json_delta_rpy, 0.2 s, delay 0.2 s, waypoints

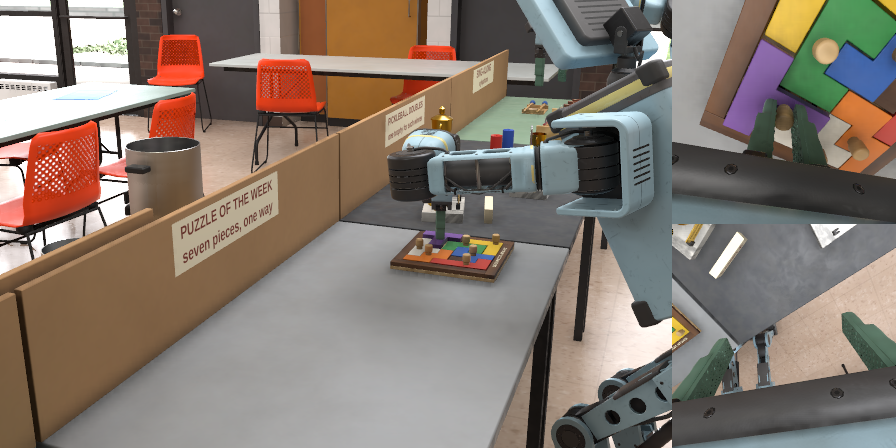R 489 -342 368, 0 0 -100, 0 -100 0, 110. L 508 108 46, -1 0 -100, -61 79 0, 16. Base. Camera -573 1619 661, 65 -69 -31, -73 -68 -1

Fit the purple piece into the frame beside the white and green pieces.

{"right": {"position": {"x": -0.1, "y": 0.1, "z": 0.4}}, "left": {"position": {"x": 0.0, "y": 0.2, "z": -11.4}, "rotation": {"roll": 0.0, "pitch": -0.1, "yaw": 0.0}, "grip": 0.00}, "base": {"forward": -0.1, "left": 0.0, "turn_left": 0.0}}
